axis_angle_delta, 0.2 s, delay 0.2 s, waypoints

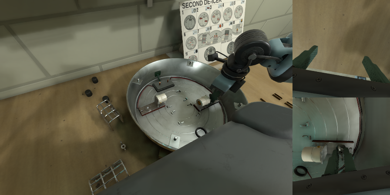R 342 -402 40, 1 0 -100, 26 -97 0, 14. L 342 412 149, 0 -1 -100, 0 -100 1, 110. Base. Head -26 52. Camera 193 -32 413, 56 -27 -78, -43 -90 0

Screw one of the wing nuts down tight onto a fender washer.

right position: 0.2 -0.1 0.0; rotation: -0.63 -0.59 0.51 0.8; gripper: 0.0
left position: 0.0 0.0 0.0; rotation: 0.99 -0.07 -0.07 0.6
base: 0.0 0.0 0.0
head: 0.1 0.0
